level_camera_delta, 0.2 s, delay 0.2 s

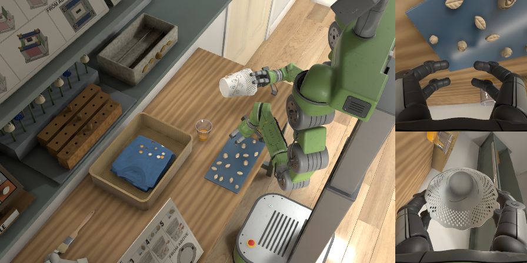R 273 1444 1433, -89 -14 -43, 33 -85 -42, 112, tips 18 -65 147, 18 63 147, -18 64 147, -18 -62 147. L 241 1549 1201, -22 94 25, -76 0 -65, 40, tips 18 28 131, 18 -28 130, -18 -28 130, -18 28 130. Base. Camera 1606, 2 78 62, 100 -3 0

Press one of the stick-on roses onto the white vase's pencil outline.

R500500500500500500485t499530503i501457501m501461501r501536501 L504519495500500500499t500500500i500499500m500500500r500500500 B500500500
